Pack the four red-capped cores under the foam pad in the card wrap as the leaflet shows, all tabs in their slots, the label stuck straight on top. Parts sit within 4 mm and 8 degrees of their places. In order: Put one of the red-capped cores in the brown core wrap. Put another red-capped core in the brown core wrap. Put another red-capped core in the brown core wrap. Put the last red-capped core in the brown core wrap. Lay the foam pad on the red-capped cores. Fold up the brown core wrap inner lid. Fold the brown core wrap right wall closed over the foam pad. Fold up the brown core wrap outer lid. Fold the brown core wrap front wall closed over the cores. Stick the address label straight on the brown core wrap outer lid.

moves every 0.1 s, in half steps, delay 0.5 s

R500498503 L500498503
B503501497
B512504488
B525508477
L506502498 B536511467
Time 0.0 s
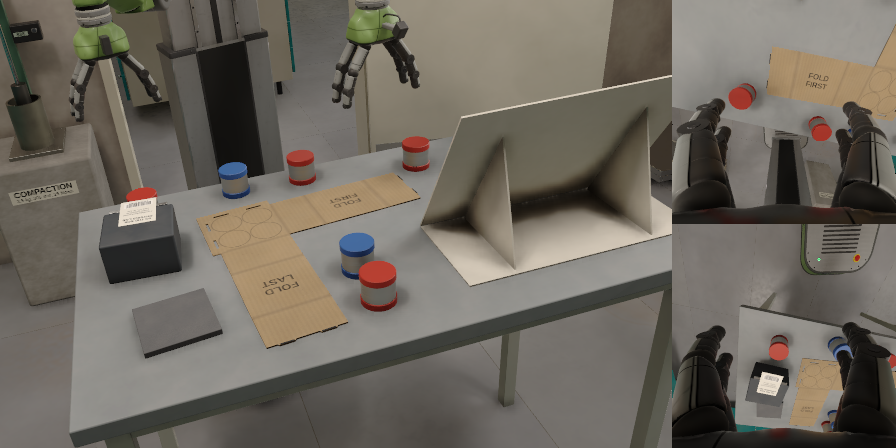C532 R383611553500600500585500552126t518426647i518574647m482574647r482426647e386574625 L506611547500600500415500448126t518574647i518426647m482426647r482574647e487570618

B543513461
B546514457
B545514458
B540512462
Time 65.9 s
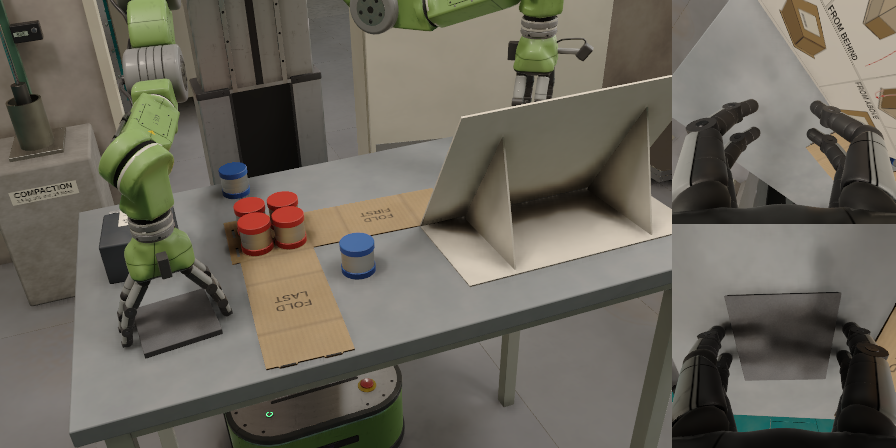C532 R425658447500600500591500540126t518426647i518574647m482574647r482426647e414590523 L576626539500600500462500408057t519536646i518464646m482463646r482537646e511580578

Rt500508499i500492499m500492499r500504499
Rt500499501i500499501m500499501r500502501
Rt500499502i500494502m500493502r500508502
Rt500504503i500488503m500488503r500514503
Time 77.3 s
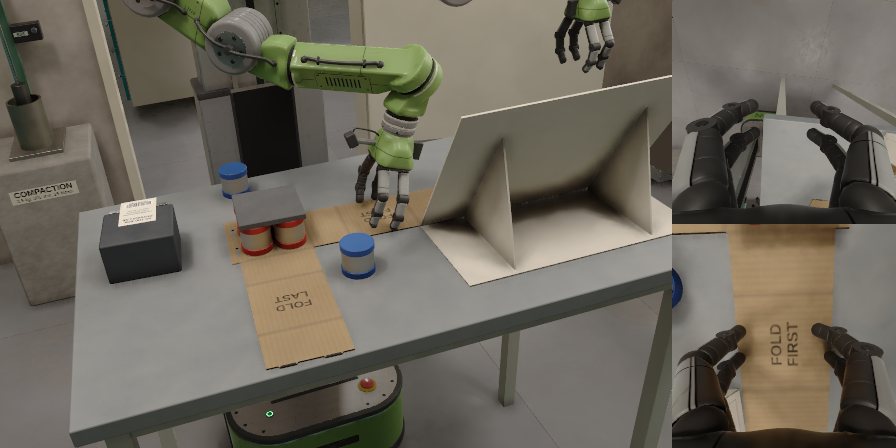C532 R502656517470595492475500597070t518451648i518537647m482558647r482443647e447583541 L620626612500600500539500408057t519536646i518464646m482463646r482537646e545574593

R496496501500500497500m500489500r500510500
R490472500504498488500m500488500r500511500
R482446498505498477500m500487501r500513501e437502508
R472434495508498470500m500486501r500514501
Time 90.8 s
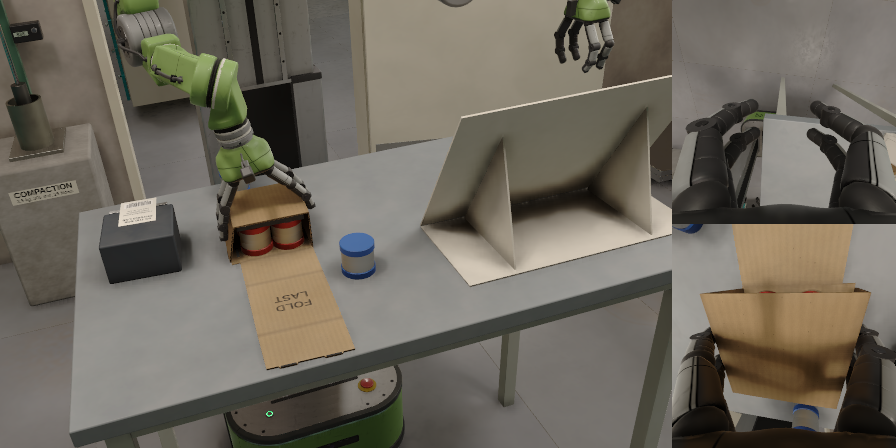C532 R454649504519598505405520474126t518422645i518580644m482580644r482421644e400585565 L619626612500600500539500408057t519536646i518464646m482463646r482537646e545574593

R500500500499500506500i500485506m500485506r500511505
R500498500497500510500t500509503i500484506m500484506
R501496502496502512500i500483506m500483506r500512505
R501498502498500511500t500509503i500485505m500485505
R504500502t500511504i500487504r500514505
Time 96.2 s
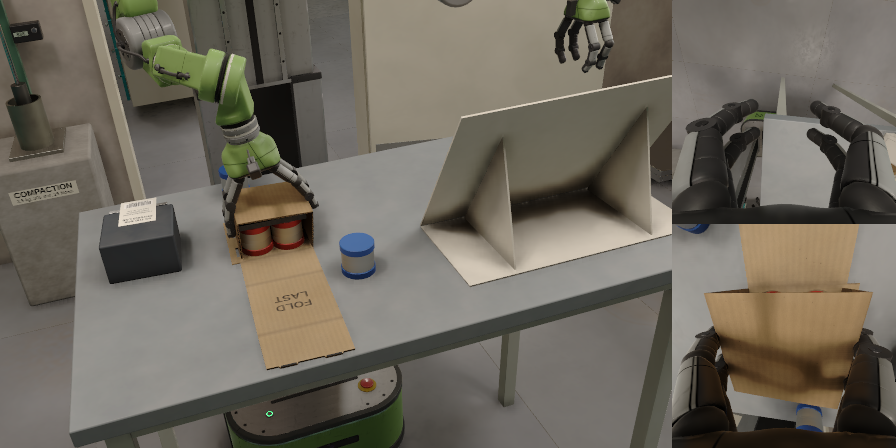C532 R456648505515599504405516474126t518425646i518574646m482574646r482425646e400586563 L619626612500600500539500408057t519536646i518464646m482463646r482537646e545574593

Rm500478507r500528507 L497498500
Ri500478507
R494504499r500529507
R494506499500500500500t500519505
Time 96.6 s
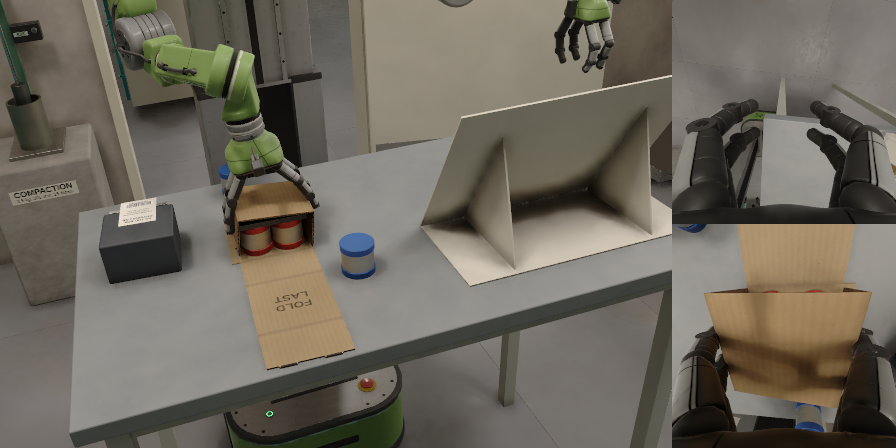C532 R456647505512599503404513474126t518425646i518576646m482576646r482425646e400585562 L620626612500600500539500408057t519536646i518464646m482463646r482537646e545574593

R494508499500500497500i500478506m500478506
R494508499502500496500
R494508499502500496500
R496510501501500494500t500520506i500480506m500480506r500530508
R497510500503500493500
Ri500481506m500481506
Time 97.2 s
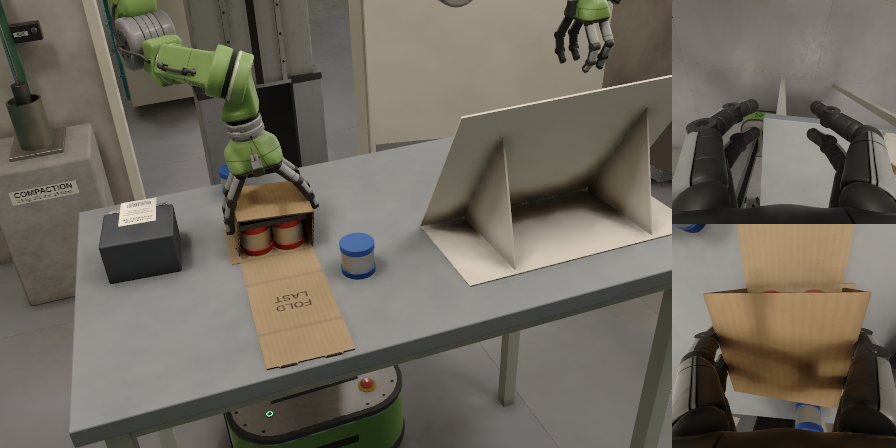C532 R456648505513599503404513474126t518425646i518575646m482575646r482425646e400585563 L619626612500600500539500408057t519536646i518464646m482463646r482537646e545574593

hold
hold
Rt500520506i500481507m500481507r500531508
Rt500521506r500531507
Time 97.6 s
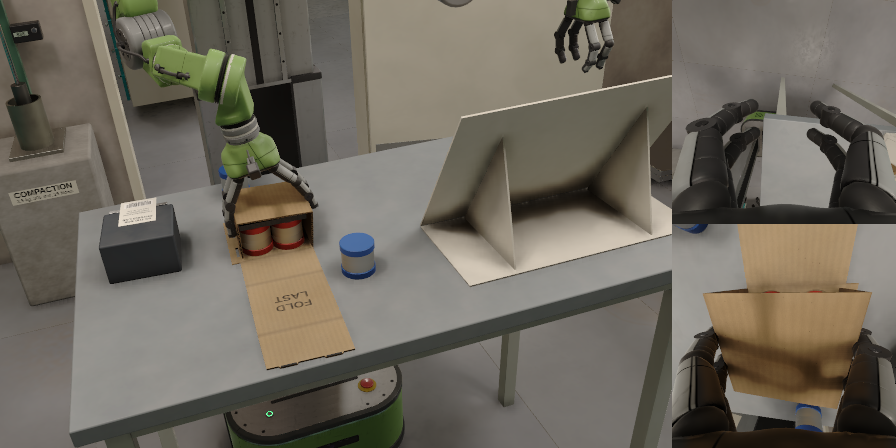C532 R456648505517598504405518474126t518425646i518572647m482572647r482425646e400586564 L619626612500600500539500408057t519536646i518464646m482463646r482537646e545574593

R497506500500500503500i500481507m500481507
R498504501497500507500r500531507
R498502501499500508500i500478507
R498500501498500511500m500478507
Rm500477507
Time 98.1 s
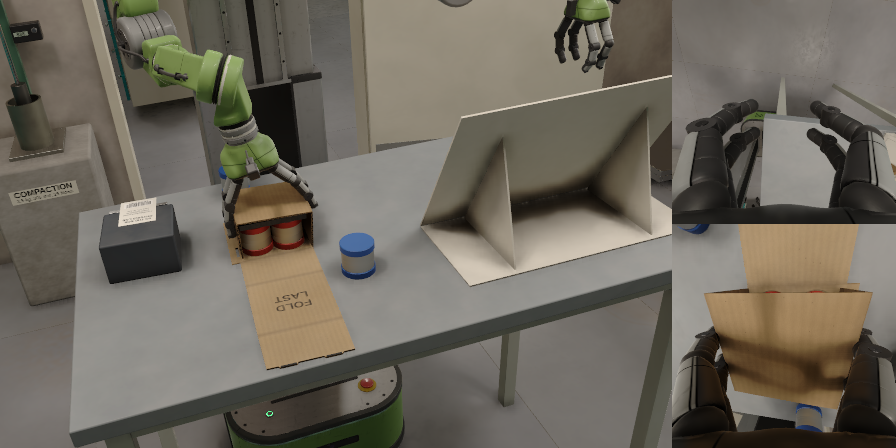C532 R456648505518598505405518474126t518425646i518574646m482574646r482425646e400586564 L619626612500600500539500408057t519536646i518464646m482463646r482537646e545574593

Ri500478507r500532507
Rt501522506i500478507
hold
hold
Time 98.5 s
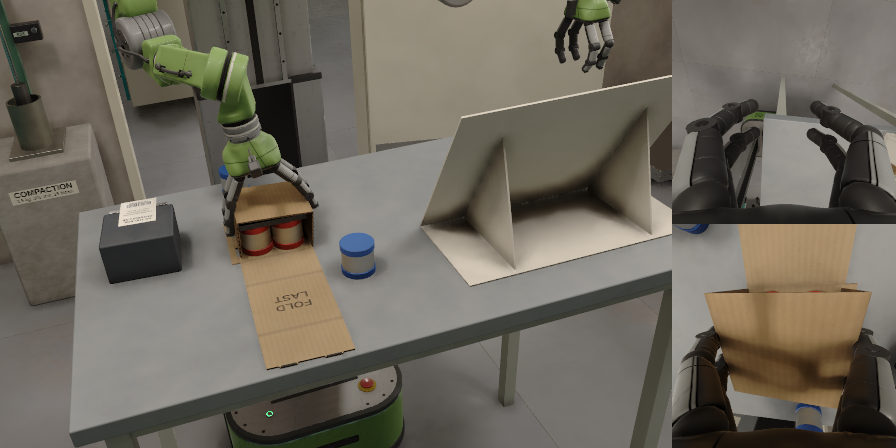C532 R456648505515599503405515474126t518425646i518576646m482576646r482425646e400586563 L619626612500600500539500408057t519536646i518464646m482463646r482537646e545574593

R494504499i500477507m500478507r500533507
R492506499t500523506
R492506499500500500500
R492508499500500497500m500478506
R494510499502500496500
R494510499504500495500r500534507
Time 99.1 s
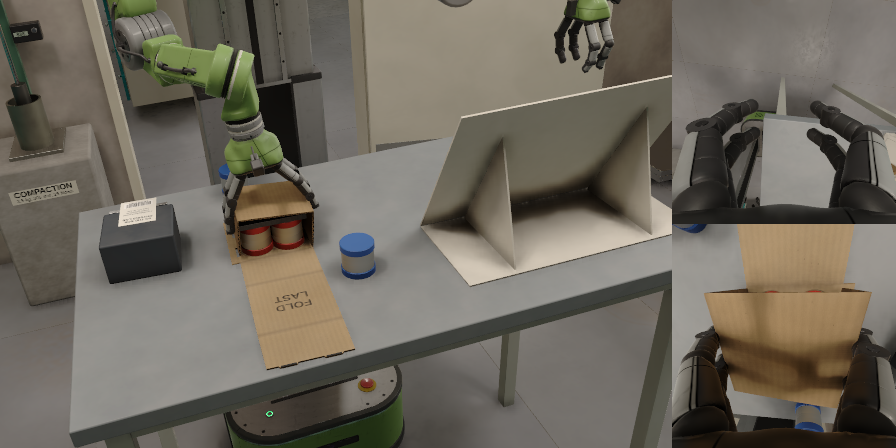C532 R456647505512599503404513474126t519425646i518575646m482574646r482425646e400585563 L619626612500600500539500408057t519536646i518464646m482463646r482537646e545574593

R494512499503500493500i500478506
R494512499501500494500m500480506
Rt500523506
Rm500480507
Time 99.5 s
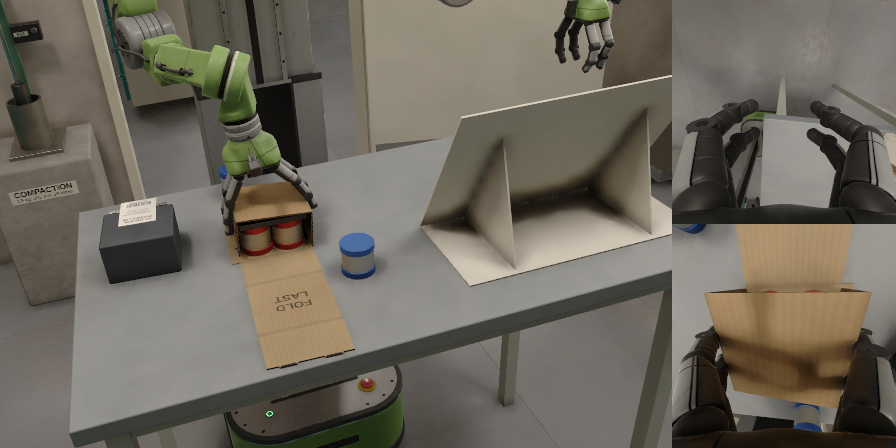C532 R456648505515599503405515474126t519425646i518574646m482574647r482425646e400585564 L620626612500600500539500408057t519536646i518464646m482463646r482537646e545574593

hold
Rt500523506m500480507
Ri500479507
R498508501501500502500
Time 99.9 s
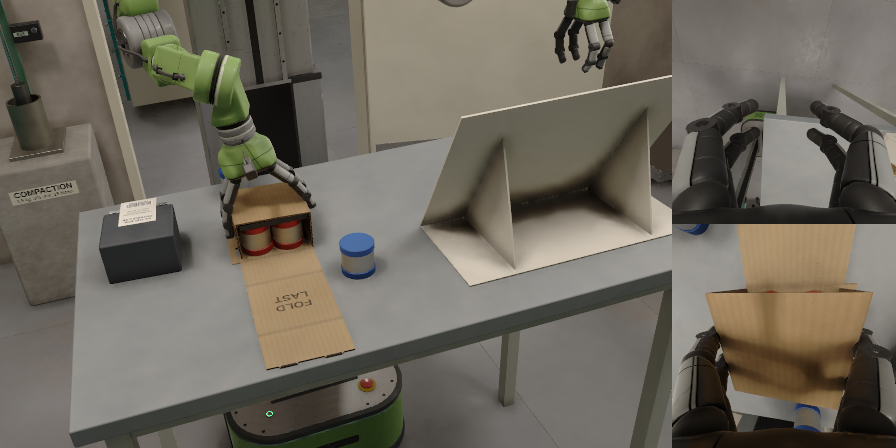C532 R455648505519598504405519474126t519426647i518573646m482573646r482426646e400586565 L619626612500600500539500408057t519536646i518464646m482463646r482537646e545574593

R498504501500500507500m500478507
R500502500498500511500
R498500501496500512500m500477508
hold
R497504500
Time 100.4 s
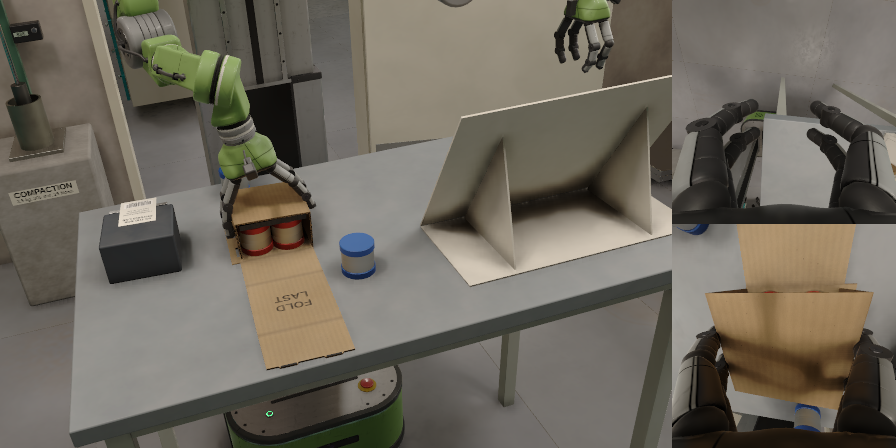C532 R455648505518598504405518474126t519426647i518574646m482575646r482426646e400586565 L619626612500600500539500408057t519536646i518464646m482463646r482537646e545574593

Rm500475508
hold
Rm500474508
R494506499
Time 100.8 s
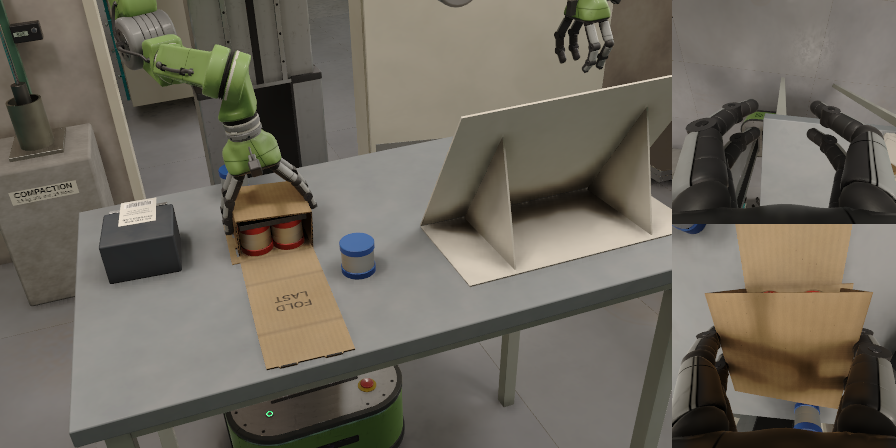C532 R456647505513599503404513474126t518426647i518575646m482576646r482426646e400585563 L619626612500600500539500408057t519536646i518464646m482463646r482537646e545574593

R493506500m500474507
R492508499500500500500m500474507
R493510500502500496500m500474507
R494510499502500496500
R494512499502500496500
R494512499501500494500t500524506i500477508
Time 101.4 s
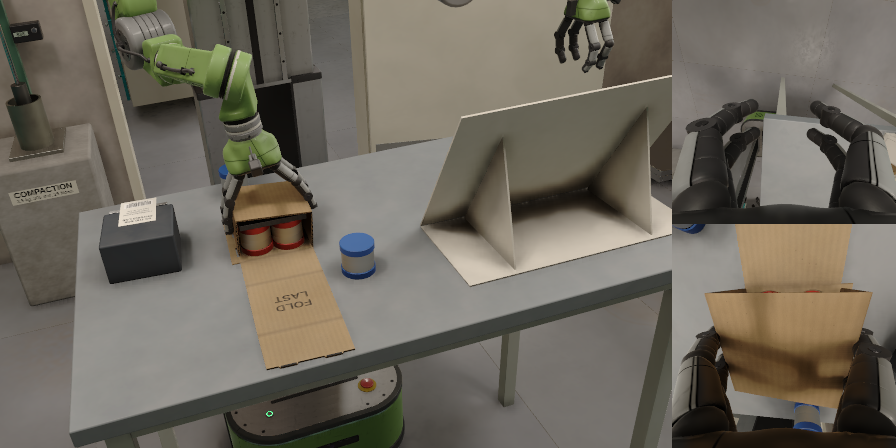C532 R456647505513599503404513474126t518426647i518574646m482576646r482426646e400585563 L619626612500600500539500408057t519536646i518464646m482463646r482537646e545574593

R494512499501500494500
Rm500477507
R498512501503500498500i500475508
Ri500474508
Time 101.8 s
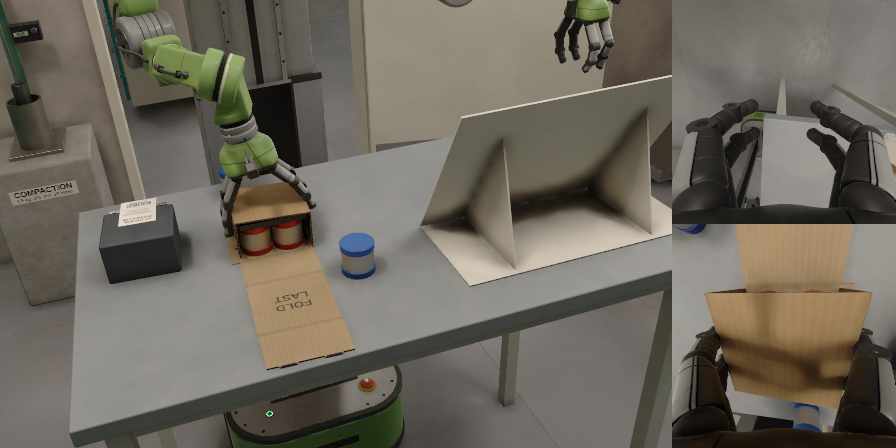C532 R455648505517599504405517474126t519425646i518574646m482573647r482426646e400585564 L619626612500600500539500408057t519536646i518464646m482463646r482537646e545574593

hold
Ri500473508
R498508501501500502500r500534507
R498506501499500506500m500477507
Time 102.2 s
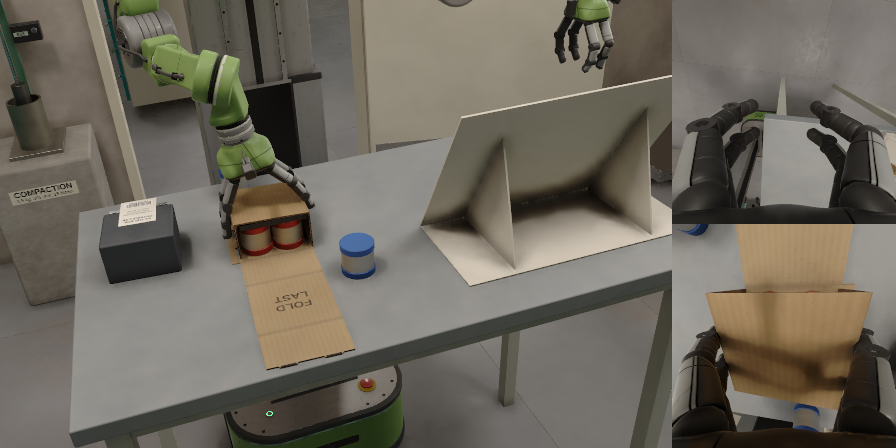C532 R455648504519598504405519474126t518426647i518577646m482573646r482426646e400586565 L619626612500600500539500408057t519536646i518464646m482463646r482537646e545574593

R500502500499500508500i500474507
R498500501498500511500
R498502501500500510500i500474507
R497504500t499524506r500534508
Rm500478508
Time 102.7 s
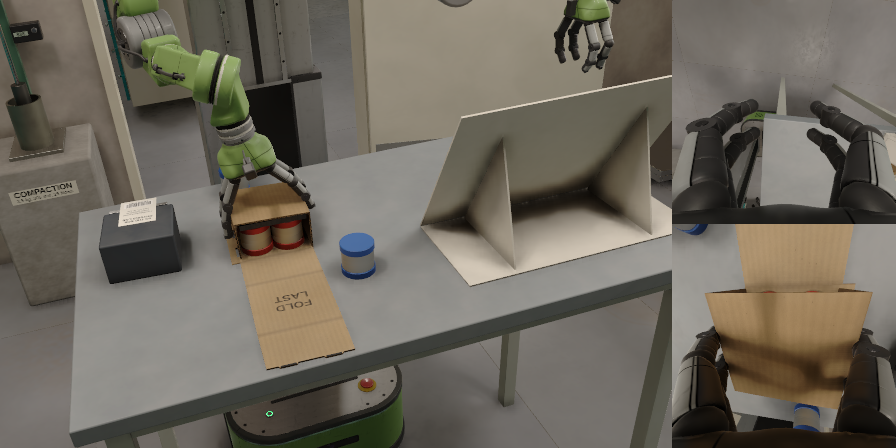C532 R455648505517598504405518474126t518425646i518575646m482573646r482426646e400586565 L619626612500600500539500408057t519536646i518464646m482463646r482537646e545574593

hold
Rt500525506i500476507
R494506499
R492506499i500477507m500474508
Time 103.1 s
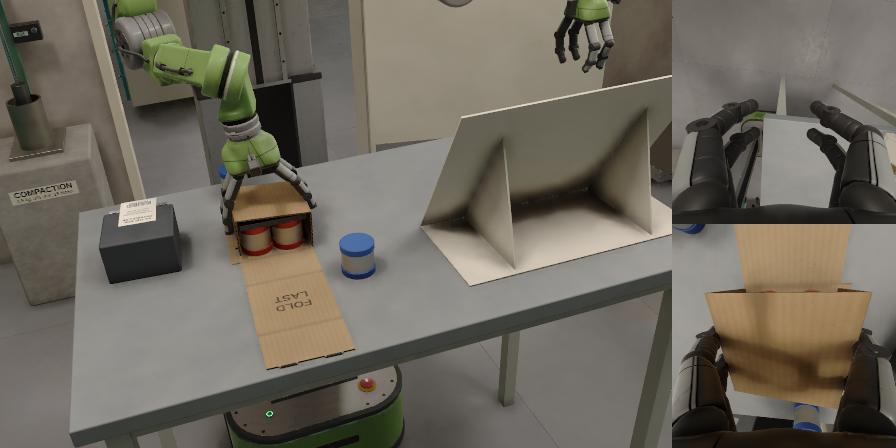C532 R455647505512599503404513474126t518425646i518573647m482573646r482426646e400585563 L620626612500600500539500408057t519536646i518464646m482463646r482537646e545574593

R490506500r500535508
R490506500m500473507r500536507
R492508499500500500500i500477507
R492510499500500497500t500526506
R494512499501500494500
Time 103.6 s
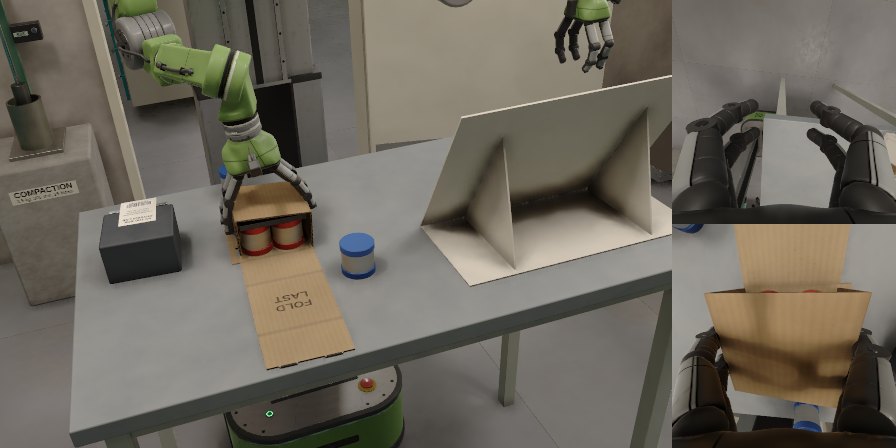C532 R455647505512599504404513474126t518425646i518573647m482577646r482425646e400585563 L619626612500600500539500408057t519536646i518464646m482463646r482537646e545574593

R494512499501500494500i500477507
R494512499503500493500r500536507
R496512501502500496500
R498514501502500496500m500477507
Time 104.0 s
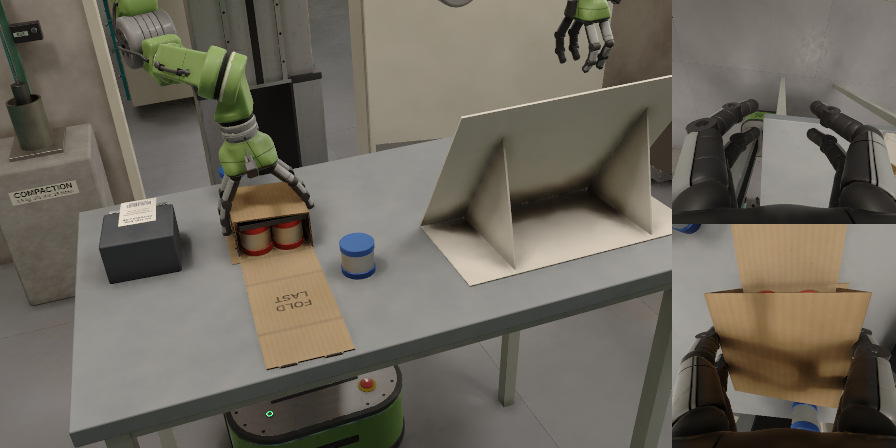C532 R454647504514599504405515474126t518425646i518574647m482573647r482425646e400585564 L620626612500600500539500408057t519536646i518464646m482463646r482537646e545574593

Rm500477507
hold
Rm500477508
R497512500i500475508
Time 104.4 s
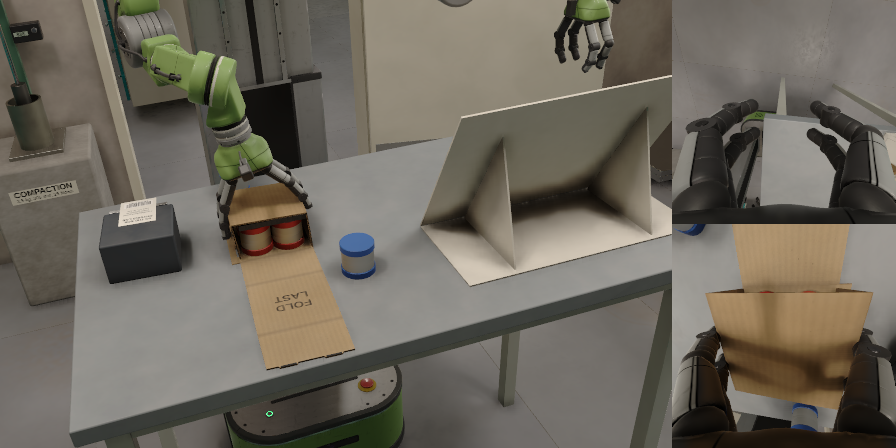C532 R454648504519598505405520474126t518426647i518575646m482573646r482426647e400585566 L619626612500600500539500408057t519536646i518464646m482463646r482537646e545574593

R498510501501500502500
R500506500500500507500m500475508
R500502500497500510500i500474508m500474508
R498500501496500512500
Rm500474508r500535507
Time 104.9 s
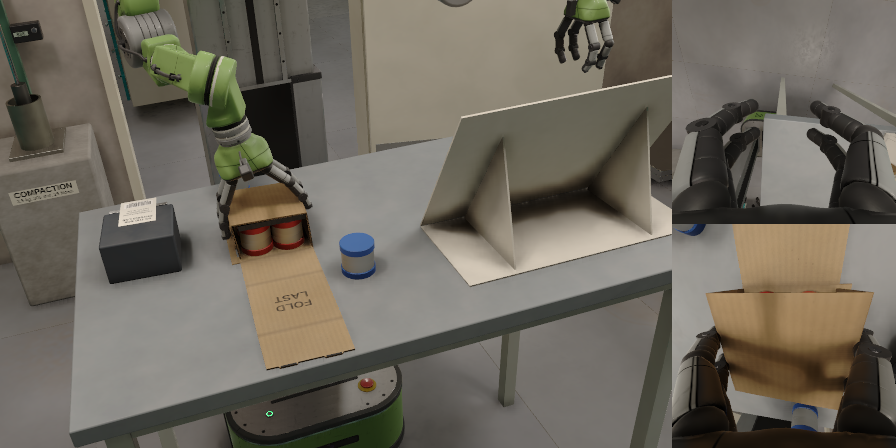C532 R454648504519598504405520474126t518426647i518575646m482574646r482426647e400585566 L619626612500600500539500408057t519536646i518464646m482463646r482537646e545574593

R497504500m500473508
Ri500473508
hold
Rt500524506
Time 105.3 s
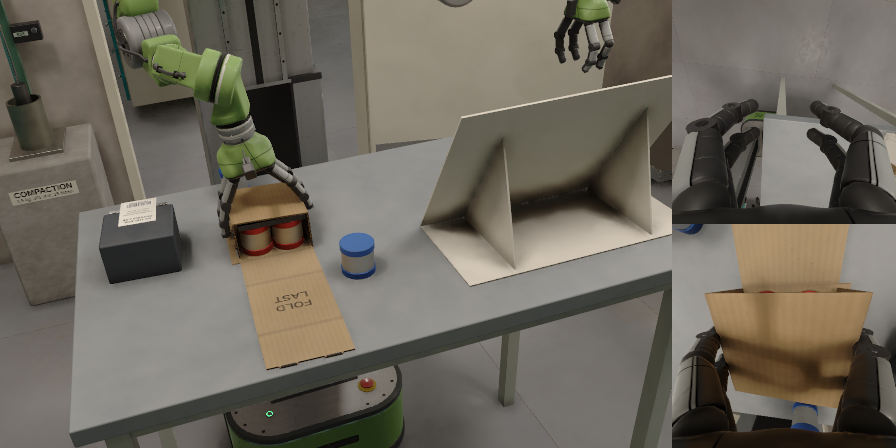C532 R454647504514599503405515474126t518426647i518575646m482576646r482426646e400585564 L619626612500600500539500408057t519536646i518464646m482463646r482537646e545574593

hold
R496506501i500472507m500473507
R494508499500500500500
R494510499500500497500m500473507
R494512499502500496500i500475507
R494512499502500496500i500476507
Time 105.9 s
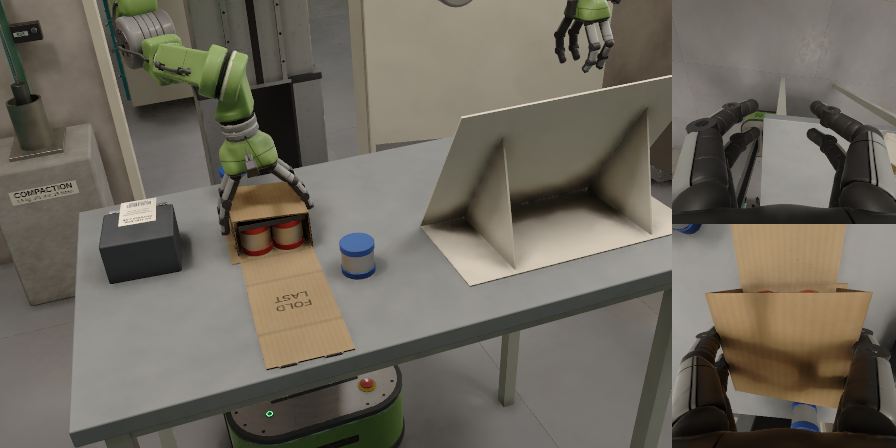C532 R454647504513599503404513474126t518426647i518575646m482575646r482426646e400585564 L619626612500600500539500408057t519536646i518464646m482463646r482537646e545574593

R496512501501500494500i500477507m500476507
R496512501501500494500t501526506m500477507
Ri500476507
R498512501i500476507m500477507
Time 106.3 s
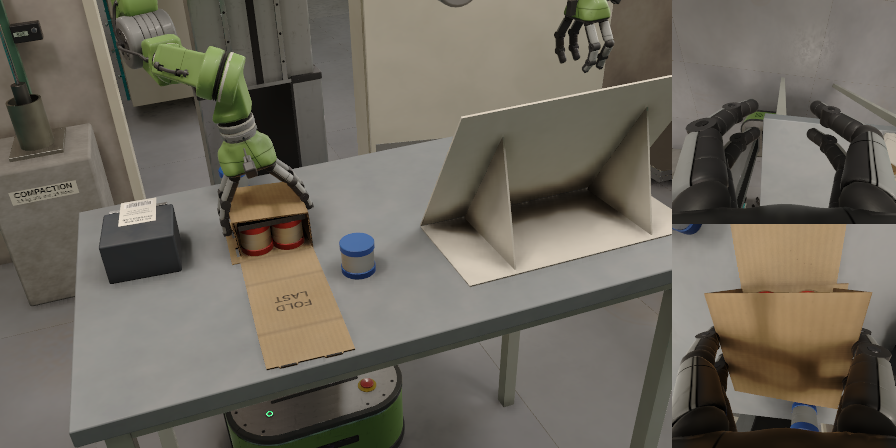C532 R454648504515599503405515474126t518425646i518572647m482572647r482425646e400585564 L619626612500600500539500408057t519536646i518464646m482463646r482537646e545574593

Rt500525506
hold
hold
R498508501501500502500
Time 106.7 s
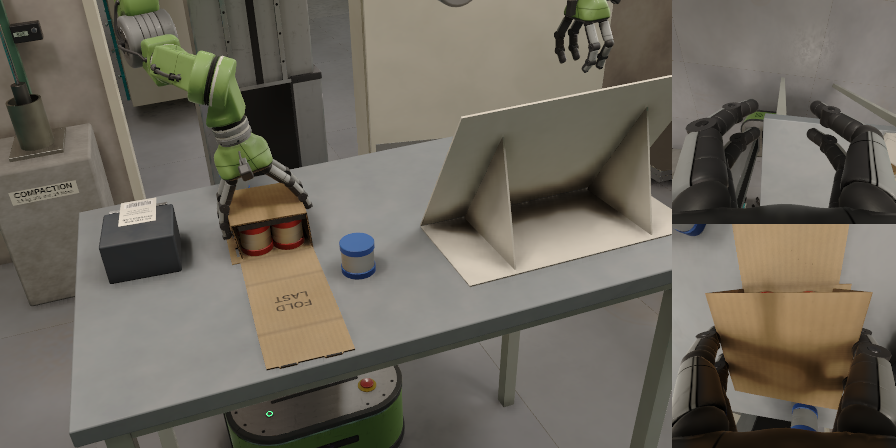C532 R454648504519598504405520474126t518426647i518573647m482573647r482426646e400585566 L619626612500600500539500408057t519536646i518464646m482463646r482537646e545574593

R500504500500500507500
R500502500498500511500r500536507
R498500501496502512500i500477507
R498502501
R497504500499500506500m500477507
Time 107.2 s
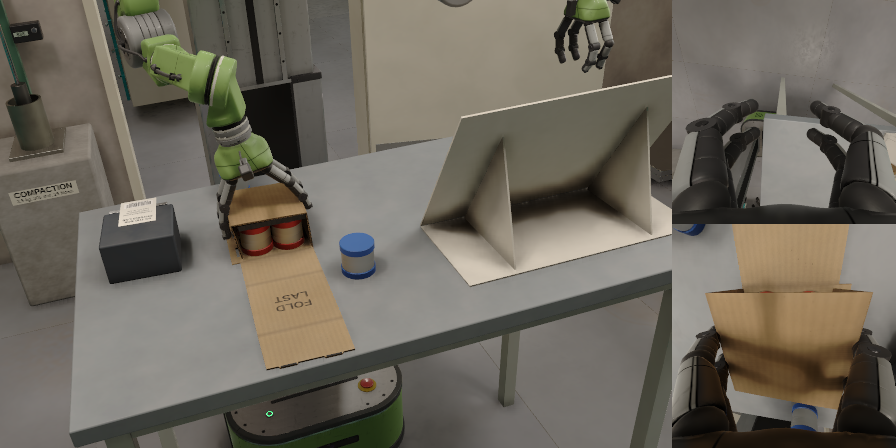C532 R454648504519598504405519474126t519426647i518574647m482574647r482426646e400586566 L619626612500600500539500408057t519536646i518464646m482463646r482537646e545574593

hold
hold
R494506499
hold
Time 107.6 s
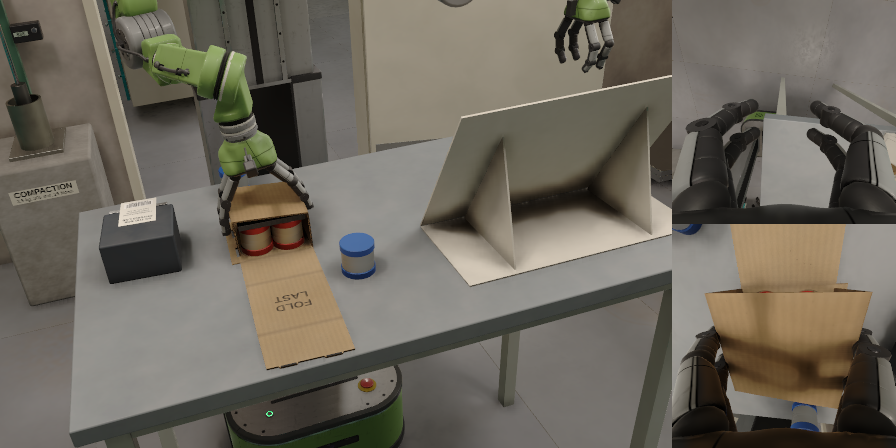C532 R454647504513599503404513474126t519426646i518574646m482574646r482426646e400585564 L619626612500600500539500408057t519536646i518464646m482463646r482537646e545574593

R493506500
R493506500
R493508500502500499500
R494512499502500496500
R494512499503500493500
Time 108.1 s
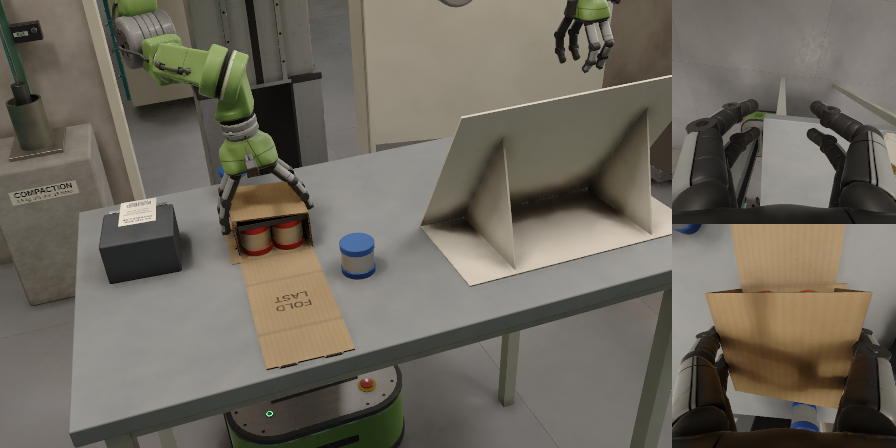C532 R454647504512599503404513474126t519426646i518574646m482574646r482426646e400585564 L619626612500600500539500408057t519536646i518464646m482463646r482537646e545574593

R494512499501500494500
R494512499501500494500t499526506
R496512501502500496500
R497514500502500496500
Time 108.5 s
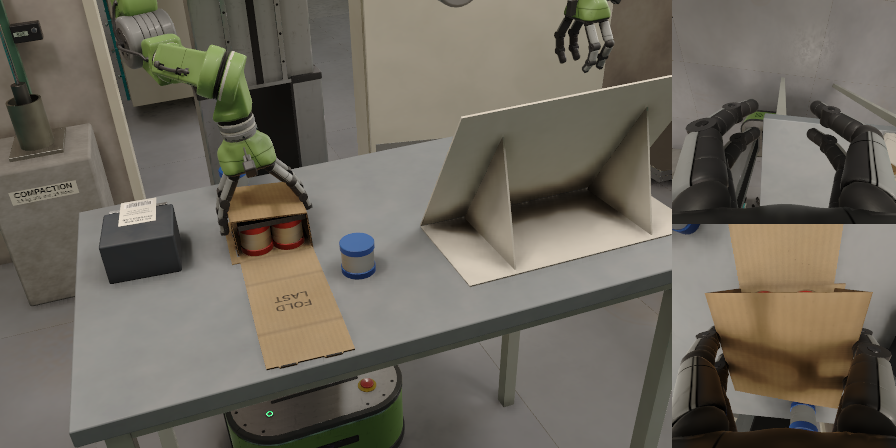C532 R453647504514599504405515474126t519426647i518574646m482574646r482426646e400585565 L620626612500600500539500408057t519536646i518464646m482463646r482537646e545574593

Ri500477508
Rm500477508
hold
Rt500501500i500499500m500499500r500506502
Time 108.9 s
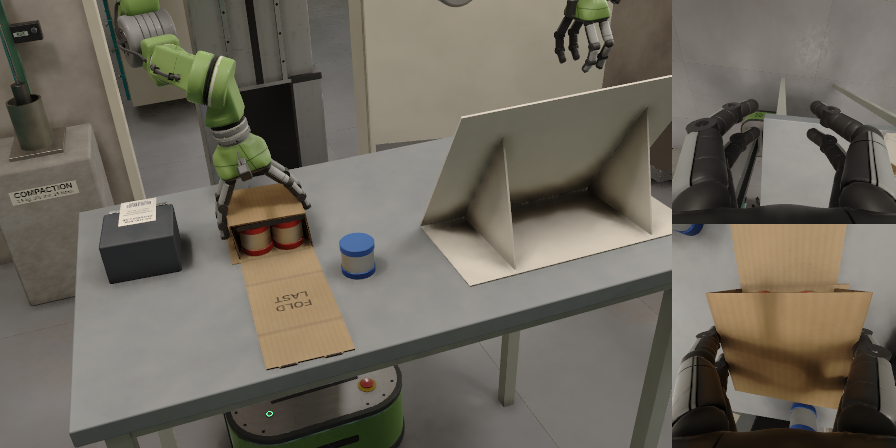C532 R453648504519598504405519474126t519426647i518574646m482574646r482426646e400585566 L619626612500600500539500408057t519536646i518464646m482463646r482537646e545574593

Rt500485492i500510495m500510495r500485493
Rt500478487i500513492m500514492r500480489
Rt500479487i500514492m500515491r500481489
Rt500495497i500504498m500505497r500486490
R498498501t500508505i500496502m500496502r500502501
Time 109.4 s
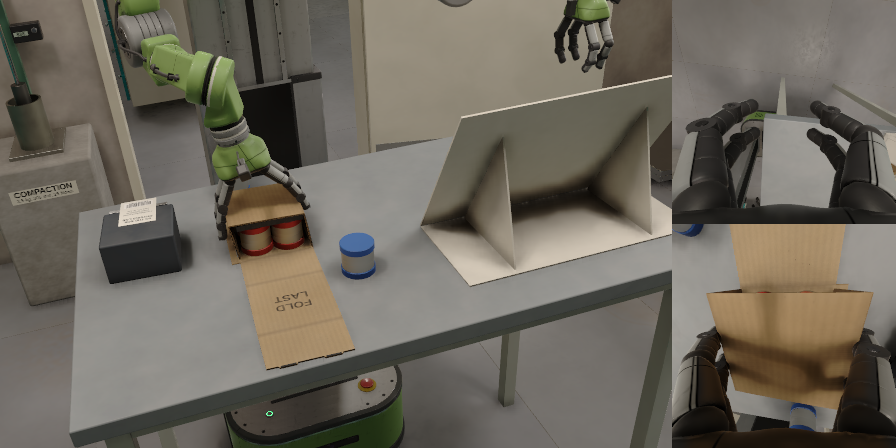C532 R453648504519598504405519474126t518426647i518577646m482577646r482426647e400585566 L619626612500600500539500408057t519536646i518464646m482463646r482537646e545574593

Rt500512508i500492505m500492505r500509506
Rt500512507m500493504r500512508
Rt500514508i500491505r500509506
Ri500489505m500495503r500509505
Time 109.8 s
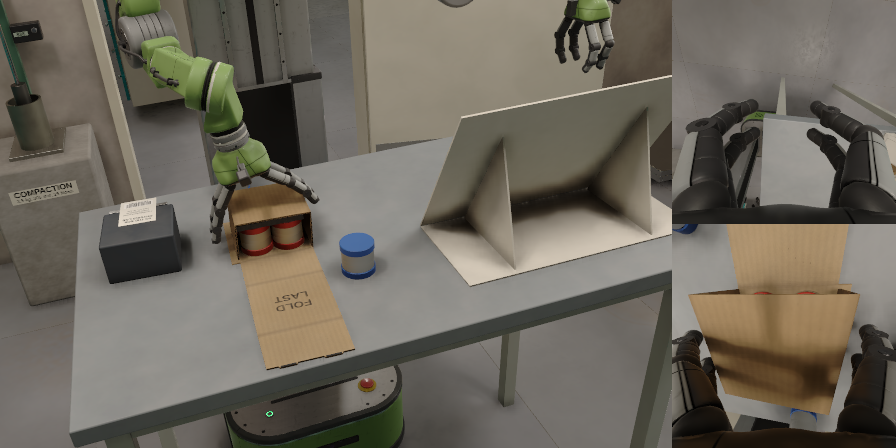C532 R453650504520598505406521474126t518405634i518590638m482590638r482407637e400586566 L620626612500600500539500408057t519536646i518464646m482463646r482537646e545574593

Ri500487505m500494503r500512506
Rm500494503r500515506
Ri500494503m500496503r500516507
Ri500501500m500498501r500517507
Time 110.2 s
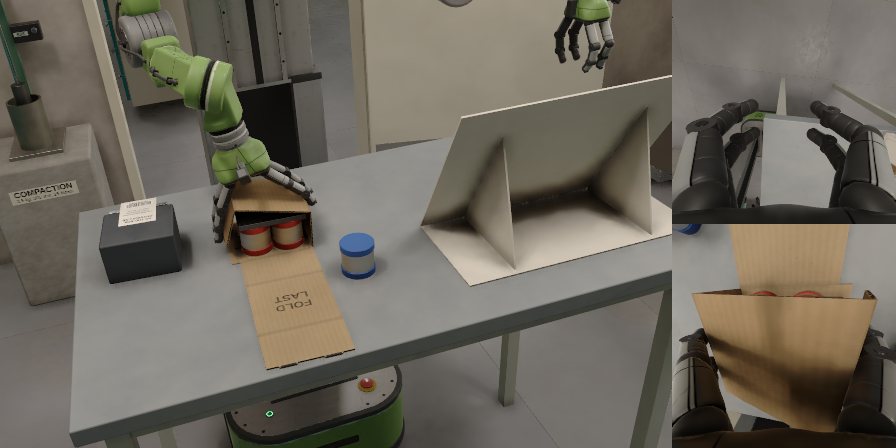C532 R453649504521598505406522474126t518415641i518584642m482584642r482413640e400586567 L620626612500600500539500408057t519536646i518464646m482463646r482537646e545574593

Ri500505499m500501501r500517508
hold
R498508501501500504500
R500510500500500507500i500500499m500502498r500502500
